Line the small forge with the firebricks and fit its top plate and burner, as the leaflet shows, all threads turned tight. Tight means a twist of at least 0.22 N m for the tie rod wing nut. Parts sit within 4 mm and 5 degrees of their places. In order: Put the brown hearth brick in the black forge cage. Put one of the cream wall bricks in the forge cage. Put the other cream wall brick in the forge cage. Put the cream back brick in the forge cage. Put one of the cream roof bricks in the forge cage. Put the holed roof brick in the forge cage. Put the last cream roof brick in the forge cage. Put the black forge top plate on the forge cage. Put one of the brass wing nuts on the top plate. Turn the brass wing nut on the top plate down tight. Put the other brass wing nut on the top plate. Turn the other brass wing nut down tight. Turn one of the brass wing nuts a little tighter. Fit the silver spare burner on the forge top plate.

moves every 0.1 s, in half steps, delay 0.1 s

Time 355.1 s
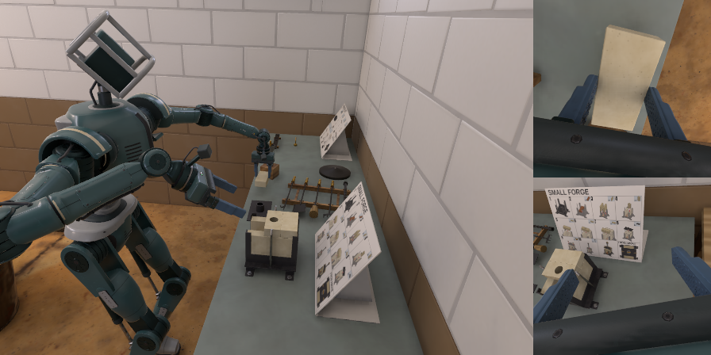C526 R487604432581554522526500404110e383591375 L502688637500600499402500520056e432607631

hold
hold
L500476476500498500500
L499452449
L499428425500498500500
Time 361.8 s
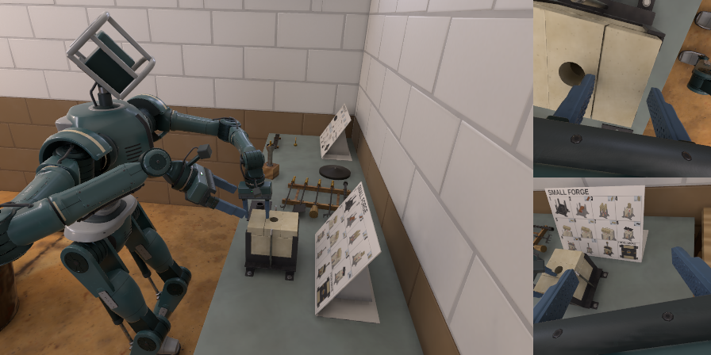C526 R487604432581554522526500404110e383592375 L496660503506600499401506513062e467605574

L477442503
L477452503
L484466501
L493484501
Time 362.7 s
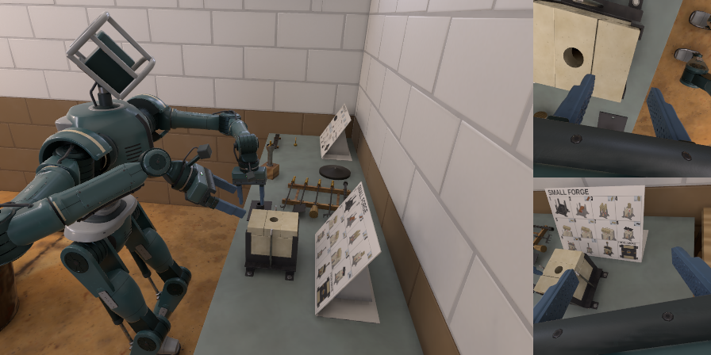C526 R487604432581554522526500404110e383592375 L491648503506600499401506513062e468599576

L496476562482486501500
L494478594475478502500
L494490609470474504500
L495522612468472503500
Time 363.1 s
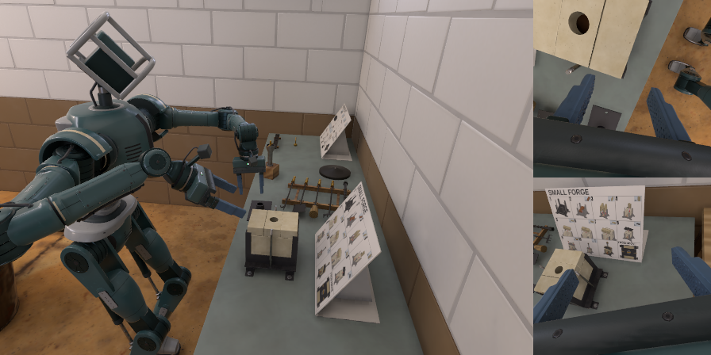C526 R487604432581554522526500404110e383592375 L490644518507599486400507499062e464599592

L498552607467472500500
L497570604469474497500
L497574604469474495506
L499574603469474495500
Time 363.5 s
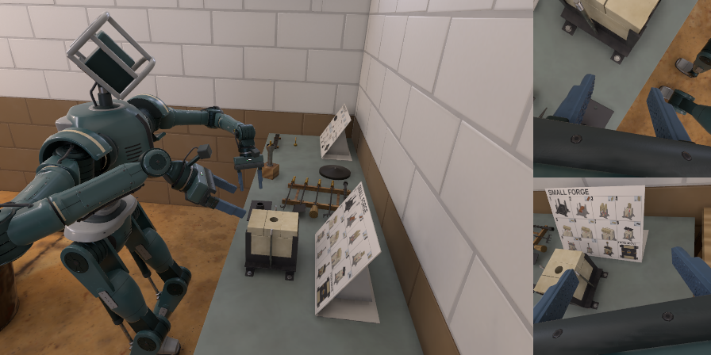C526 R487604432581554522526500404110e383592375 L490655541512593465403505478063e445606620

L499572603470474493504
L500568606471472491500
L499566607470474489500
L499558603473476488500
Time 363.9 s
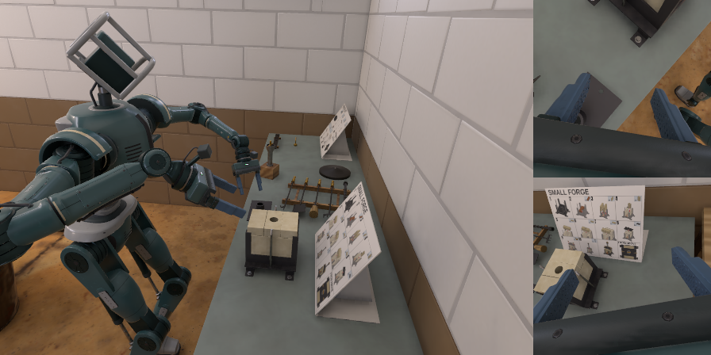C526 R487604432581554522526500404110e383592375 L490670562526582449409503458072e422606636

L500552601475476488500
L502544593477478487500
L503540585481480489500
L503532572484484491500e479510503
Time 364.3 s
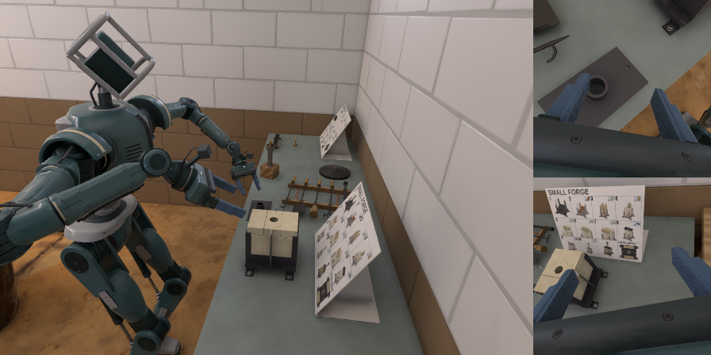C526 R487604432581554522526500404110e383592375 L490681583542569441418501443072e410602641

L502524554486488492500e481512502
L498516532492492494500e488508501
L500506513497496497500e496504500
hold
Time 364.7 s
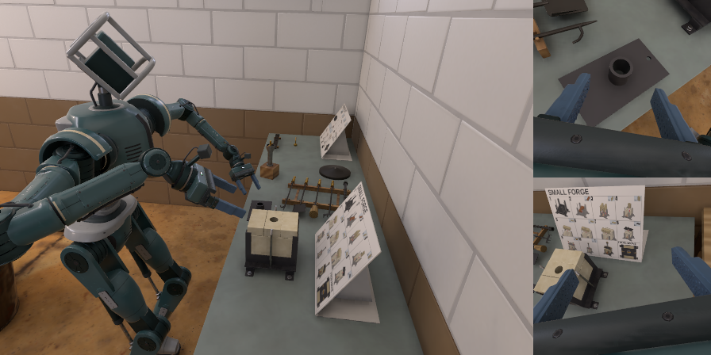C526 R487604432581554522526500404110e383592375 L490685593550562440423500436072e406603642

hold
hold
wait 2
L499500497
hold
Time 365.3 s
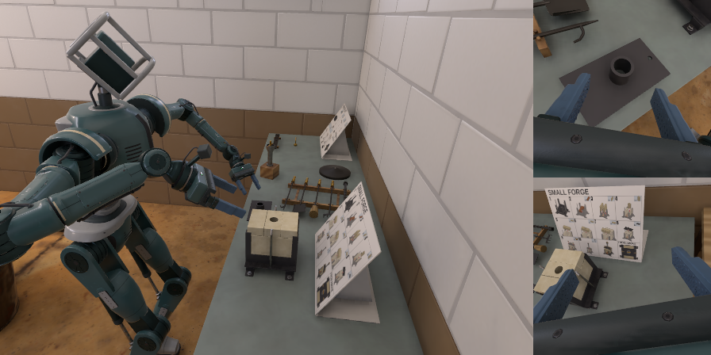C526 R487604432581554522526500404110e383592375 L490685593550562440423500436072e406603642

hold
hold
L518518480499500502496
L533536460497502501493
L536544455497502501500
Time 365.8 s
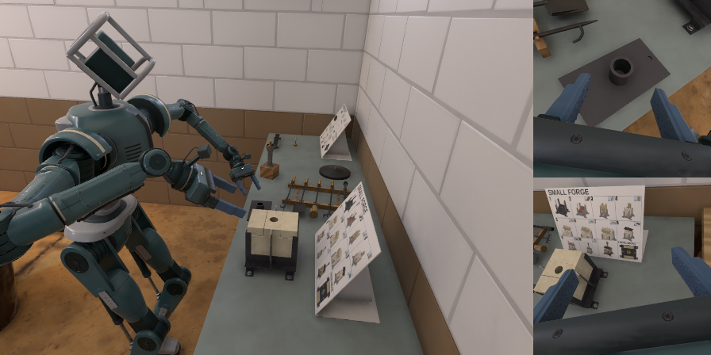C526 R487604432581554522526500404110e383592375 L491686592550562440423500436071e407606641

L532540464
L524538471
L519536478500500500495
L515532482
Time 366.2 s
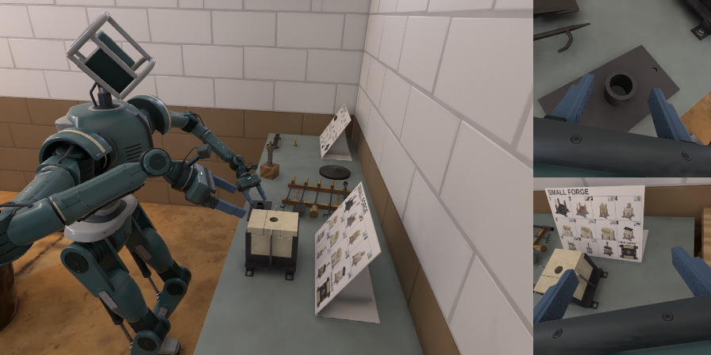C526 R487604432581555522526500404110e383592375 L498695584549562439423499437065e413617636

L512528483
L507516490
hold
hold
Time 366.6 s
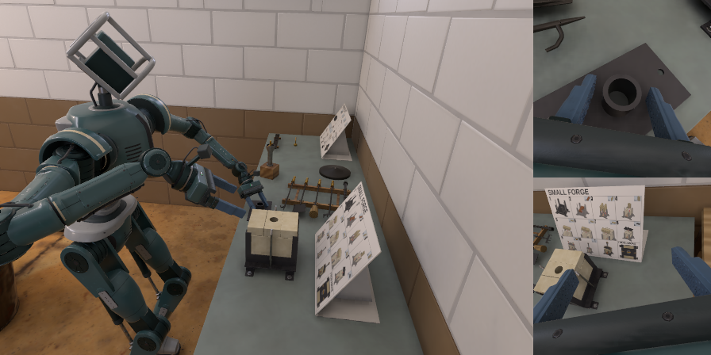C526 R487604432581555522526500404110e383592375 L501701580549562438422499437060e416623633

L500500500
L500500500500500500460
L500500500500500500460
L500500500500500500460
L500500500500500500460
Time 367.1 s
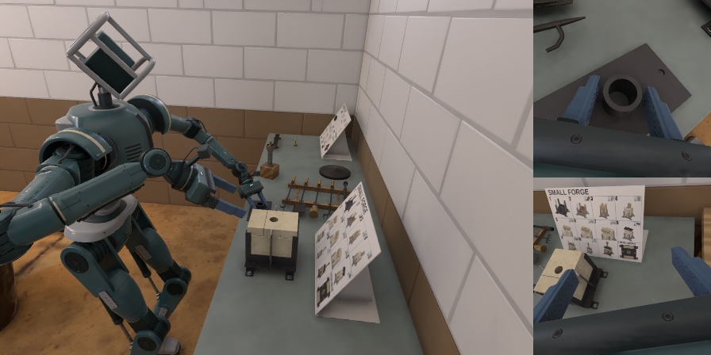C526 R487604432581554522526500404110e383592375 L501701580549562439423499437047e416623633

L500500500500500500462
hold
L498498499
L498486499
L500472500
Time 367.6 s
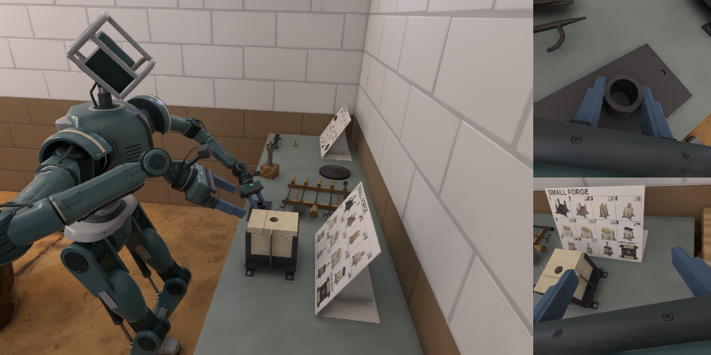C526 R487604432581555522526500404110e383592375 L501701580549562439423499437037e416623633

L504454502
L502446501
L502452501
L500468500
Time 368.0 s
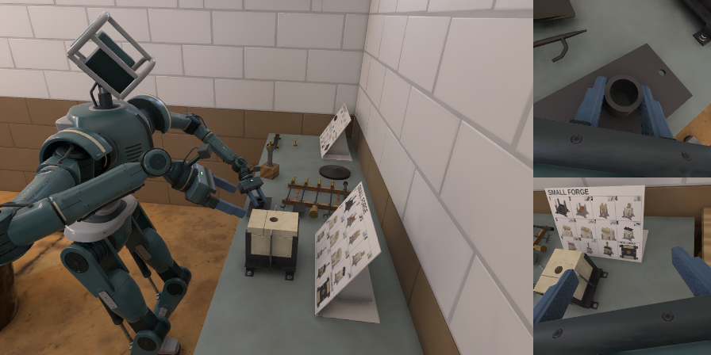C526 R487604432581555522526500404110e383592375 L501694580549562439423499437037e415617636

L500482500
hold
hold
hold
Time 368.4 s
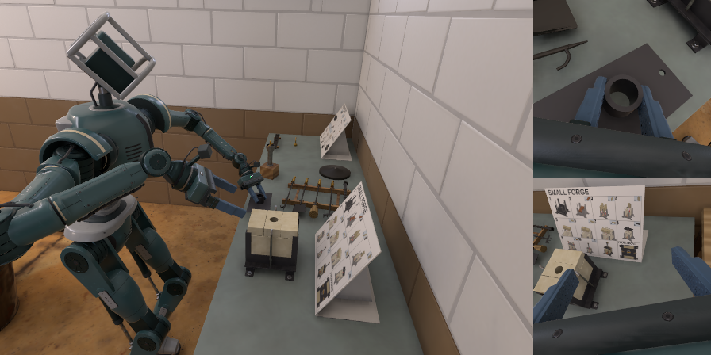C526 R487604432581555522526500404110e383592375 L501690580549562439423499437037e415614637

hold
hold
L502496501
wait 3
L497470477497504501500
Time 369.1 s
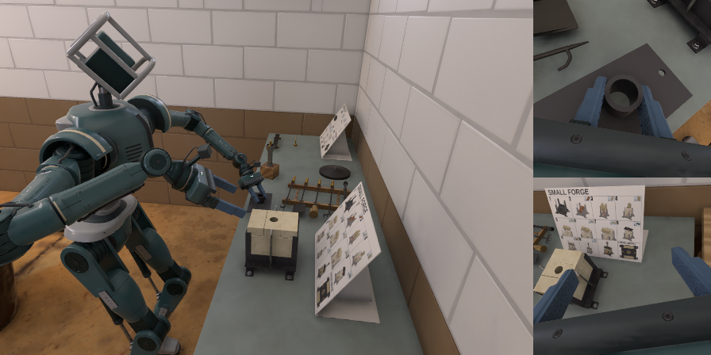C526 R487604432581555522526500404110e383592375 L501690581549562439423499437037e415614637

L496442450494508504500
L498418427493512506500
L498410418493514506500
L497402411493516506500
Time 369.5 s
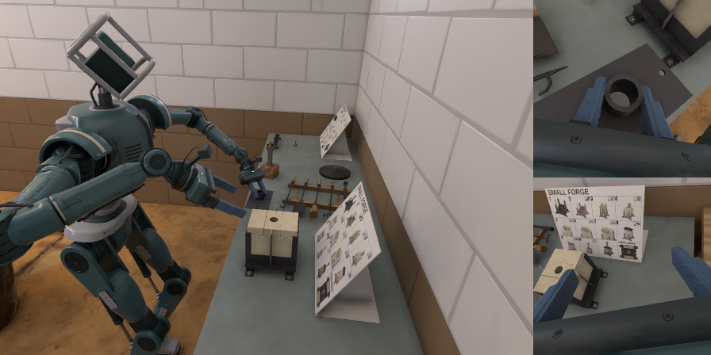C526 R487604432581555522526500404110e383592375 L501678569543561433419494442037e417611637

L496402408493516506500
L497402406495516506500
L497406406498514505500
L500410403500512504500e557488471
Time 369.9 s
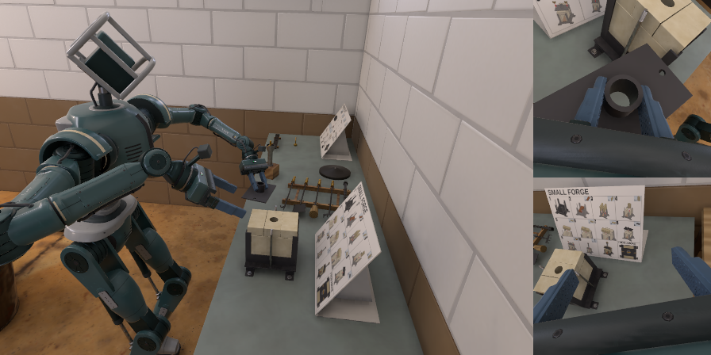C526 R487604432581555522526500404110e383592375 L500658550531561427413488453037e423607635

L503418398503510503500e568488461
L510434390504506502500e576494449
L517454385505502498500e582496436
L526486384507492494500e584500422
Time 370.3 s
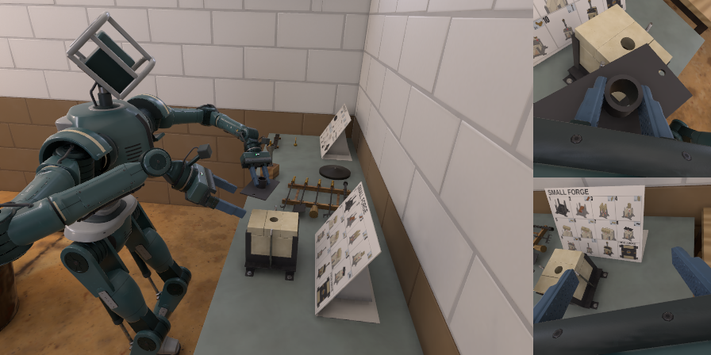C526 R487604432581555522526500404110e383592375 L501643528525564427410488458037e437606628

L535514389507482490500e577510414
L539536404504476486500e560526417
L539540423500474487500
L528534447496478489500
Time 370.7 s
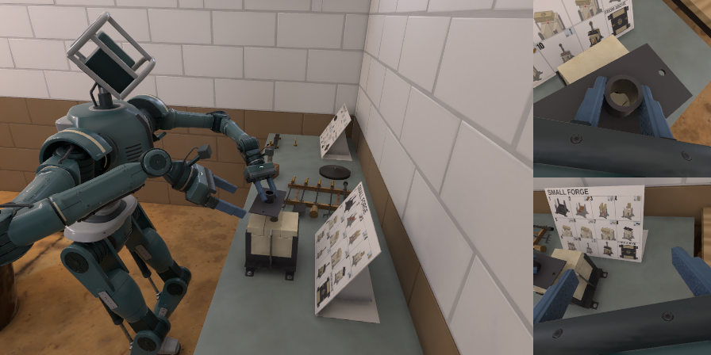C526 R487604432581555522526500403110e383592375 L509648506539565435416497446037e453608611

L519522467495484491500
L510510487
L503502499
hold
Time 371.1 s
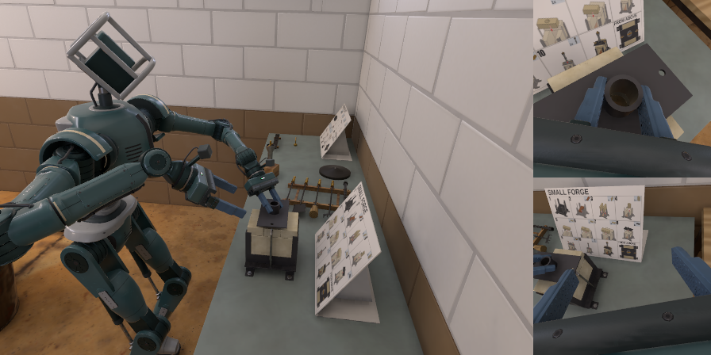C526 R487604432581555522526500404110e383592375 L513652499548562438421499438037e456615602

hold
hold
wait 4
L499508497501500498500
L499518493
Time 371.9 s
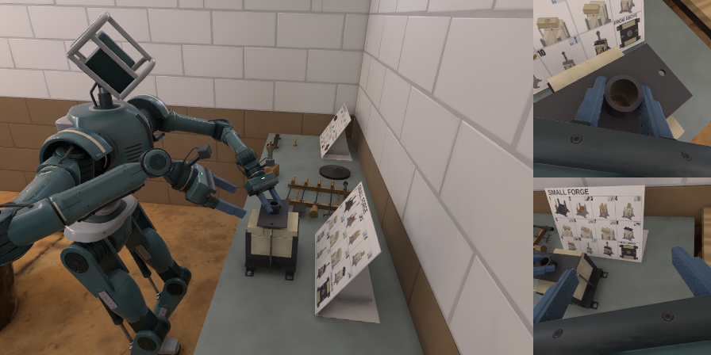C526 R487604432581555522526500404110e383592375 L513652499548562438421500438037e456615602

hold
L498500499498502499500
hold
hold
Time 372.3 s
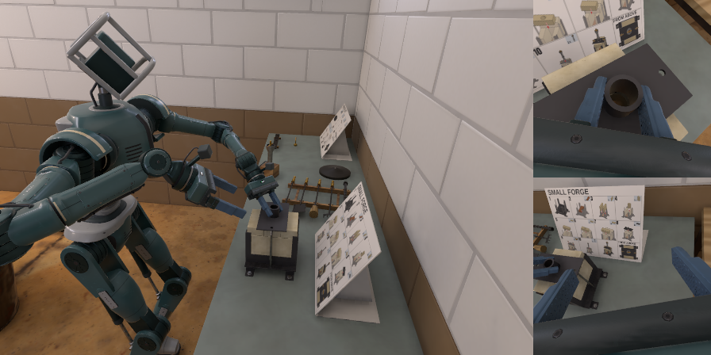C526 R487604432581555522526500404110e383592375 L512655498548562438421500439037e456616601

L500498500
L500502500
L500506500
L500508500
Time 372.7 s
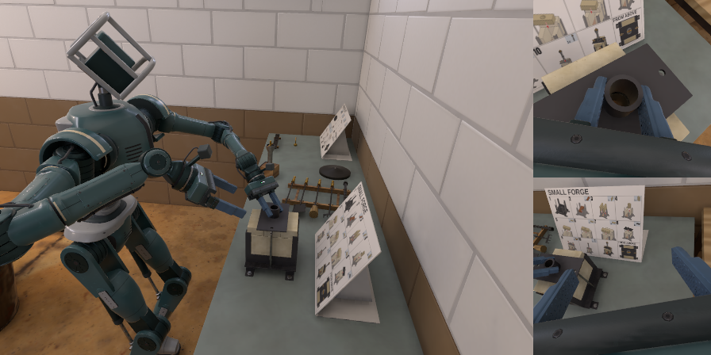C526 R487604432581555522526500404110e383592375 L513656498548562438421500439037e456617601

L500506500
L500506500
L500508500
L499508502
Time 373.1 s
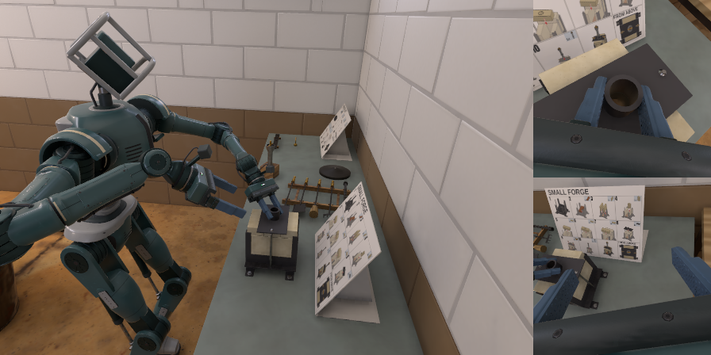C526 R487604432581555522526500404110e383592375 L513658498548562437421500439037e455618601

L499508502
hold
L499496502
hold
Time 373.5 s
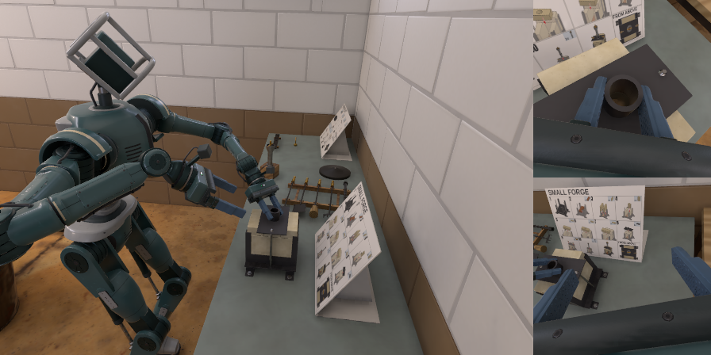C526 R487604432581554522526500404110e383592375 L513658498548561437421499439037e455618601

hold
hold
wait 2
L500500500500500500510
L500500500500500500508
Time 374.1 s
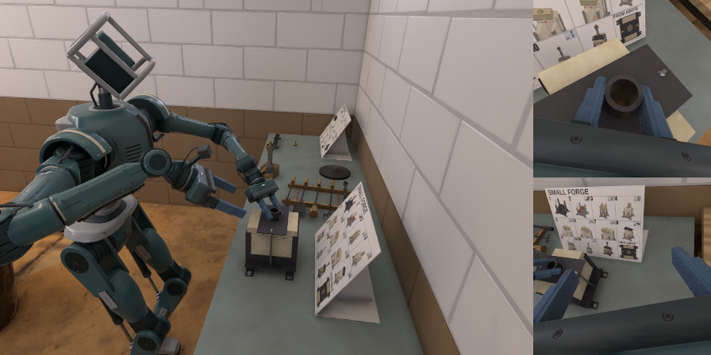C526 R487604432581555522526500404110e383592375 L513658498548561437421499439038e455618601

hold
hold
L497500501
L492486507
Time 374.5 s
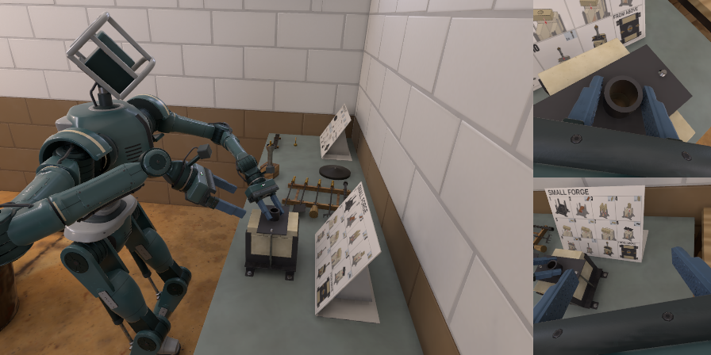C526 R487604432581554522526500404110e383592375 L513658498548561437421499439045e455618601

L488470517
L486460520
L485456519
L485448519
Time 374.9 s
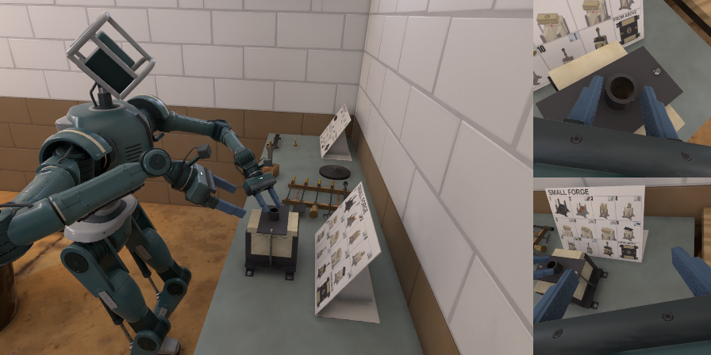C526 R487604432581554522526500404110e383592375 L510652502548562437421500439045e454616604

L485444518
L489452515
L493468510
L498484505
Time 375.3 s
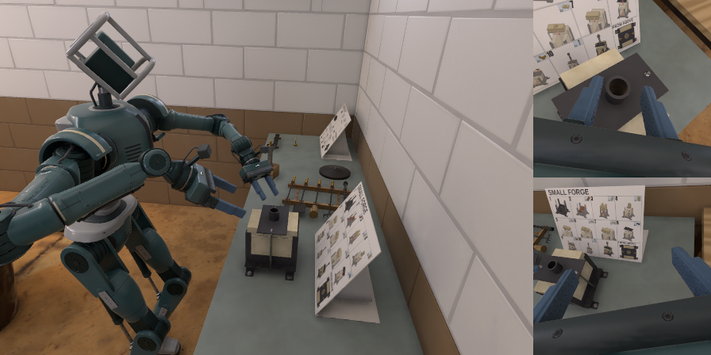C526 R487604432581554522526500404110e383592375 L507641505548562437421500439045e453611609

hold
hold
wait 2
L500500529500484500500e490494517
L500500562500468500500e476498533
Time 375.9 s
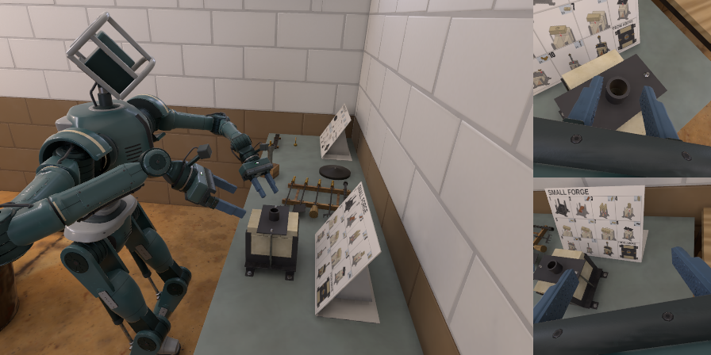C526 R487604432581554522526500404110e383592375 L507640506548562438421500439045e453610610

L501502590499456497500
L501504604499448497500
L500504612498444499500
L499502614500442500500
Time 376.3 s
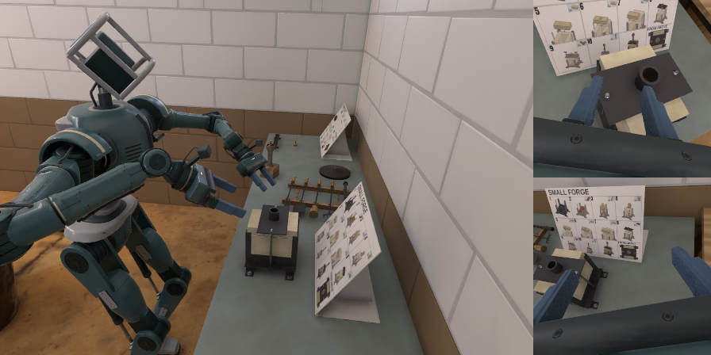C526 R487604432581554522526500404110e383592375 L507641522565561454442500419045e446611618

L498504616500442500500e465494534
L495504617501442498505
L494504618501442498500
L493504616500444500500
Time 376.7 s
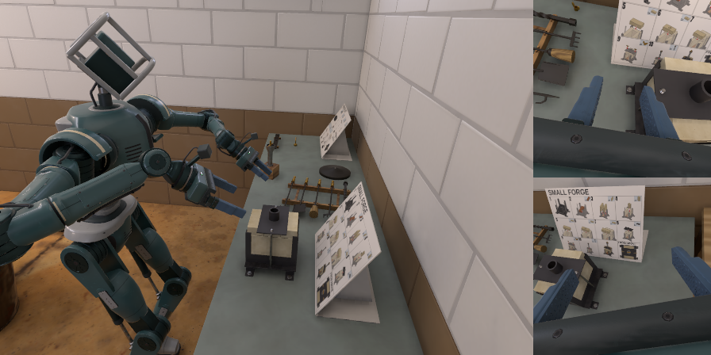C526 R487604432581554522526500404110e383592375 L507642547578561484480500402045e437611626

L493504618500444500500
L492504615500444500500
L490504605501448498500e481492513
L490504590500454500500e487492509
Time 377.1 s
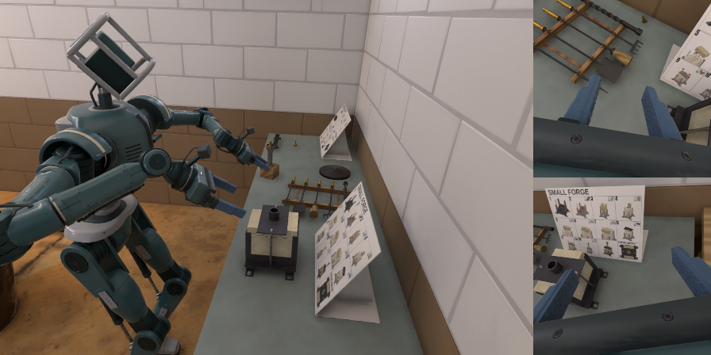C526 R487604432581554522526500404110e383592375 L505642571578560516521499402050e431610631

L494504567502466501500e493492506
L495502544502478501500
L499500522500488500500
hold
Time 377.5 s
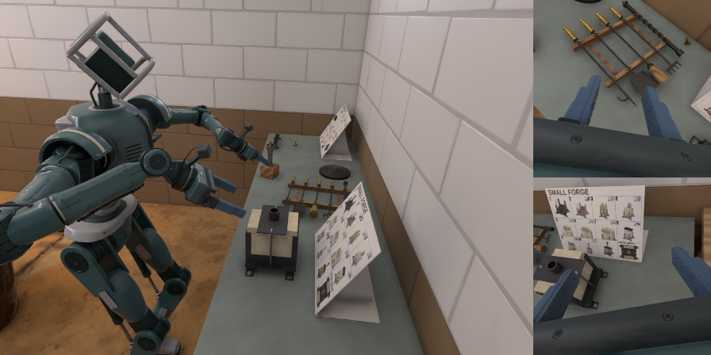C526 R487604432581554522526500404110e383592375 L503643586571560536545500411050e429608632

L500500500
hold
hold
B500502500
B500506500
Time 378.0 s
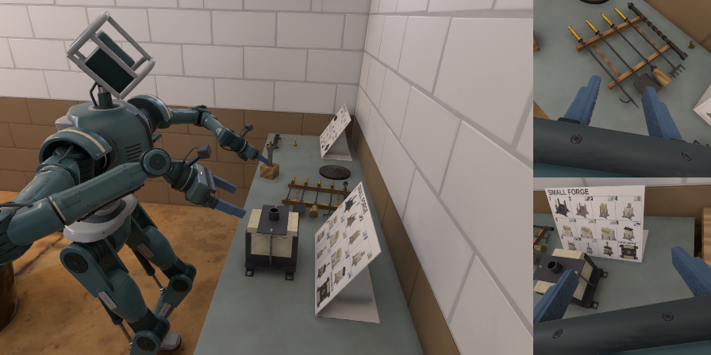C526 R487604432581554522526500404110e383592375 L503643587571560537547500412050e429608632

B500511500
B500515500
B500519500
B500522500
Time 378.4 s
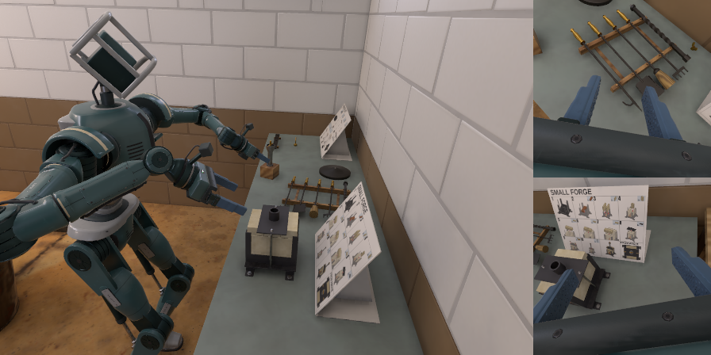C526 R487604436581554522526500404110e384592379 L504643591571560537547500412050e429608636

B500526499
B500529499
B501532500
B501534500
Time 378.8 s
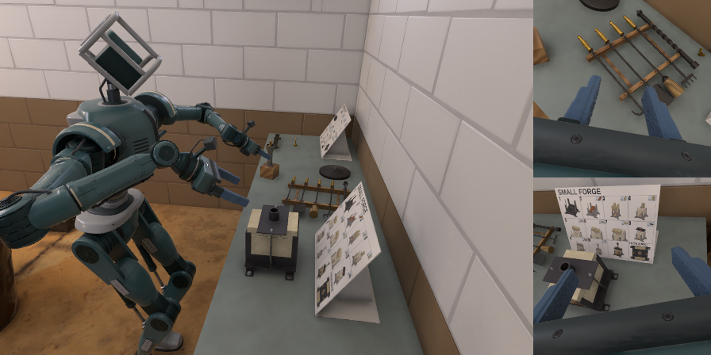C526 R488604446581554522526500403110e385592390 L505643601571560537547500412050e431608647

B500536500
B500538499
B500539499
B500539500
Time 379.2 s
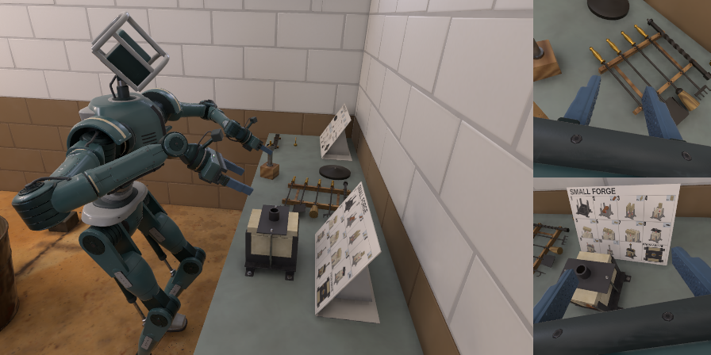C526 R490604461581554522526500403110e387592405 L507643616571560537547500412050e433608662

B500539500
B500538500
B501537499
B501536499
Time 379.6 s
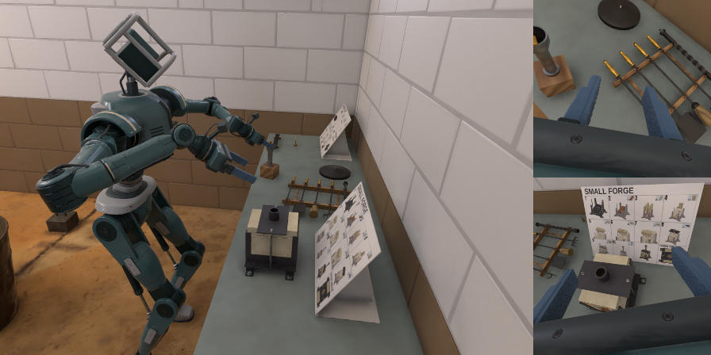C526 R492604477581554522526500403110e389592421 L509643632571560537547500411050e435608678

B500534500
B500531500
B500528500
B500525499
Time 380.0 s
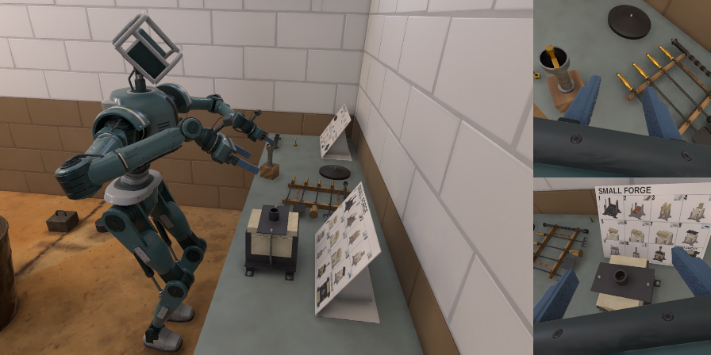C526 R494604492581554522526500403110e390592436 L511643647571560537546500411050e437608693

B500522500
B500518500
B500513500
B500509500
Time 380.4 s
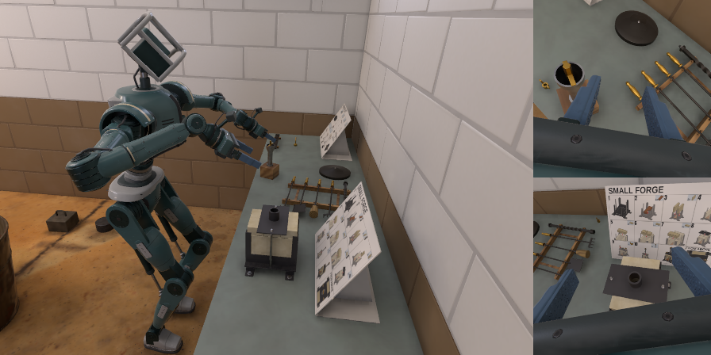C526 R495604501581554522526500403110e391592445 L512643656571560537546500411050e438608702

B500505500
hold
hold
hold
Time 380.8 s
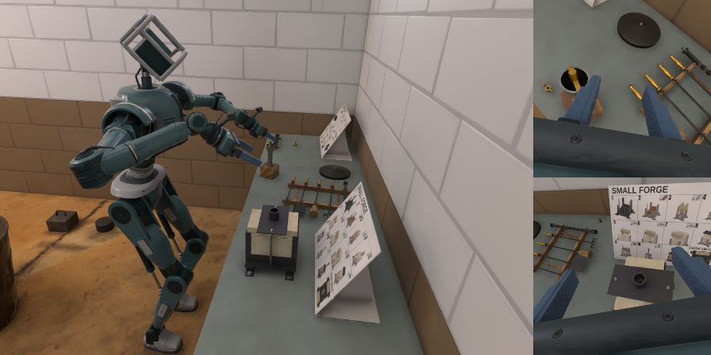C526 R496604504581555522526500403110e392592448 L513643659571560537546500411050e438608705

L496502529494488508500
L491506564488476517500
L488506591483466523500
L486508604479460528500
